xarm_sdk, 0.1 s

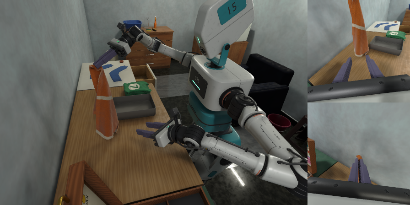R 640 -68 1265, 78 46 -42, 51 -86 -2, 4. L 452 184 1062, 56 -70 -44, -78 -63 1, 50. Base. Camera 522 726 1592, -16 -80 -58, -98 18 2
right.set_servo_cartesian([640.1, -67.8, 1264.6, -177.9, -65.3, 28.4])
right.set_gripper_position(29)
left.set_servo_cartesian([452.0, 184.4, 1062.1, 179.1, -63.6, -50.4])
left.set_gripper_position(330)
base.move(0.0, 0.0, 0.0)

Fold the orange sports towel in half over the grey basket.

right.set_servo_cartesian([618.5, -64.0, 1278.1, -178.2, -67.8, 34.2])
right.set_gripper_position(21)
left.set_servo_cartesian([444.2, 190.9, 1066.8, 179.6, -65.2, -53.9])
base.move(-0.1, 0.0, 0.0)
